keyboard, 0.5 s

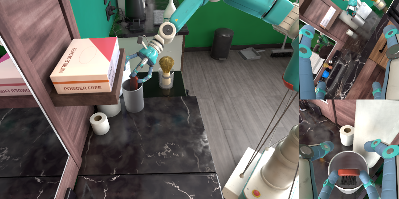R -86 444 628, -64 49 -59, -23 61 75, 60, tips 0 -40 123, 40 0 123, 0 33 122, -33 0 121. L 548 373 259, -89 12 43, 45 13 89, 126, tips 0 73 123, 73 0 123, 0 -73 123, -73 0 123. Camera 605, -3 68 74, 100 5 0

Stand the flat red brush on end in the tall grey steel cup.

R> x1 middle 0 7 2 ring -7 0 3
